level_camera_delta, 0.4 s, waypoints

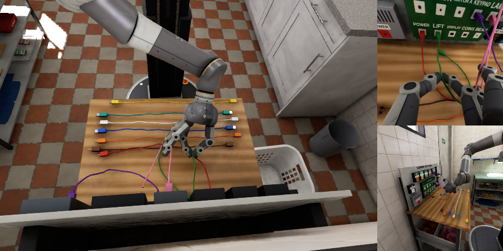R 93 685 268, -11 67 -73, -99 -11 5, 0, tips 0 -8 176, 30 96 176, 0 9 179, -30 96 175. Camera 1565, 10 88 47, 99 -11 0

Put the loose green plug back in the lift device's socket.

R503500494501502500500t500512494i500499501m500481491r500498501
